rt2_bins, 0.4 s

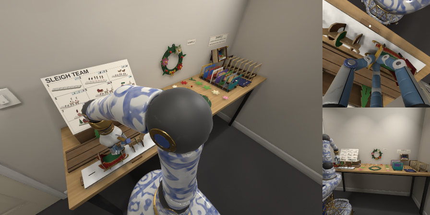R 355 83 92, -4 -6 -100, 3 100 -6, 1, tips 0 -10 147, 6 4 146, -6 4 146. Base. Head -38 42. Camera 6 100 613, 59 -46 -67, -61 -79 0

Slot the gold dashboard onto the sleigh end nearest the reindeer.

0 128 128 119 128 128 128 255 128 128 128 128 128 128 128 128 128 128 128 128 128 128
